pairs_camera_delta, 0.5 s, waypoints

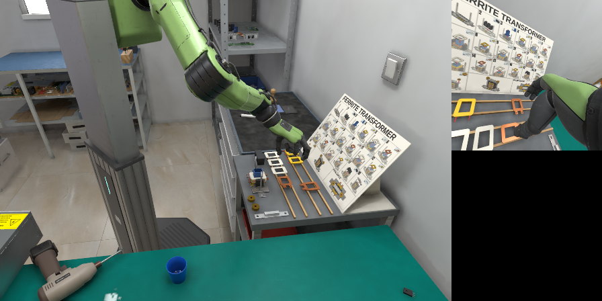R 228 11 977, 14 80 58, 89 15 -42, 69, tips 15 5 125, 24 89 126, 6 89 125, -10 40 66. Base. Camera 1519, -1 -84 -54

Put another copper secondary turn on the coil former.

position x=-6 y=+39 z=+18 rotation rx=+6.1 ry=+29.4 rz=+18.4 grip=+1 thumb thumb_x=+0 thumb_y=+0 thumb_z=+0 index index_x=+0 index_y=+0 index_z=+0 middle middle_x=+0 middle_y=+0 middle_z=+0 ring ring_x=+0 ring_y=+0 ring_z=-1
